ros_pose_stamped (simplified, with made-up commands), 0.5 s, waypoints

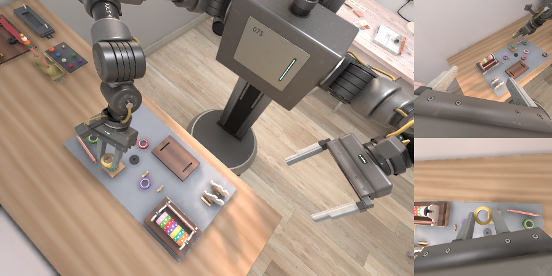R 670 -168 972, 52 9 -85, 17 -99 0, 37. L 494 245 1195, 64 -42 -64, -70 -66 -27, 110. Camera 718 86 1566, -43 -12 -89, -59 79 18
right_pose: {position: {x: 0.6697, y: -0.1679, z: 0.9719}, orientation: {x: -0.958, y: -0.082, z: -0.276, w: 0.021}}
right_gripper: {position: 0.0373}
left_pose: {position: {x: 0.4939, y: 0.2449, z: 1.1952}, orientation: {x: 0.808, y: -0.408, z: 0.421, w: 0.049}}
left_gripper: {position: 0.1100}

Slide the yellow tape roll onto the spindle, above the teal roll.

right_pose: {position: {x: 0.6642, y: -0.1977, z: 0.9615}, orientation: {x: -0.959, y: -0.074, z: -0.273, w: 0.019}}
right_gripper: {position: 0.0345}
left_pose: {position: {x: 0.4943, y: 0.2445, z: 1.1952}, orientation: {x: 0.809, y: -0.408, z: 0.421, w: 0.048}}
